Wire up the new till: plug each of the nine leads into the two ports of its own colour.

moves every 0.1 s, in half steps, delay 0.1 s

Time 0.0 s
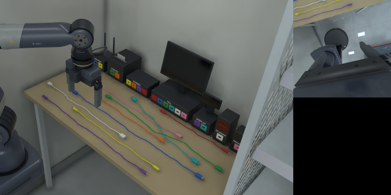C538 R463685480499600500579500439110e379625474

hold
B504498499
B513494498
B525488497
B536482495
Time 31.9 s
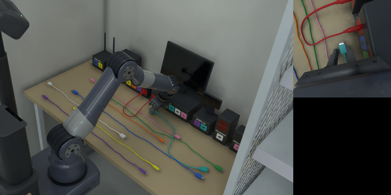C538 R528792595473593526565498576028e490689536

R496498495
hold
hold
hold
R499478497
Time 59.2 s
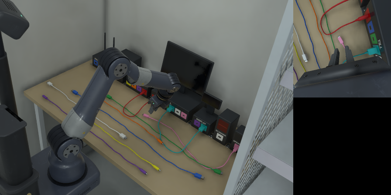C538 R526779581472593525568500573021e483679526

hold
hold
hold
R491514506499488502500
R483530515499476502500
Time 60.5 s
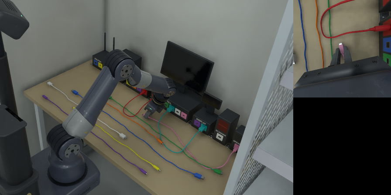C538 R520792585467593518550501587013e488685534

hold
R501474498
R505450496500504500500
R515440491500522500500
R529446485500544500500
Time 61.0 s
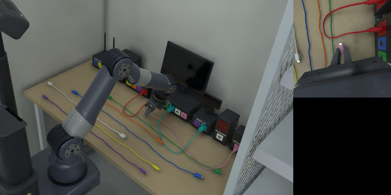C538 R522784585468593520556501583013e485682530

R541466481500562500500
R546484477500572500500
R549494477500576500500
R550494475499576497500
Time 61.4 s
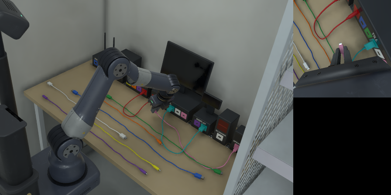C538 R530780581480593532586502551013e483679525

R550496475499576497500
R550494475500576500500
R551494473500576500500
R551494473498576499500
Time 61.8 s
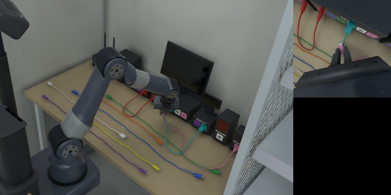C538 R541779576500593537600501496013e481676520

R549494472498576499500
R548498474500574500500
R549512491500560500500
R550526511500540500500
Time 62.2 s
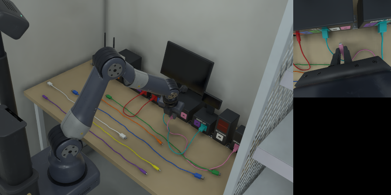C538 R552778571520593531583501445013e480675519

R540532523500520500500
R525526524
R512514515
hold
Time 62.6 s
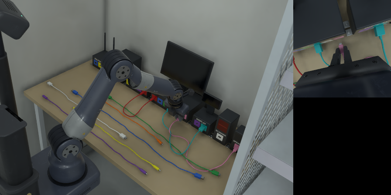C538 R559785576524593528575500434013e486680524

hold
hold
hold
R506498506
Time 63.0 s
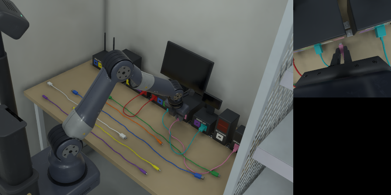C538 R560785576524593528576500434013e487680524

R514498516501502498500
R516498520
R514498516502500497500
R514498516
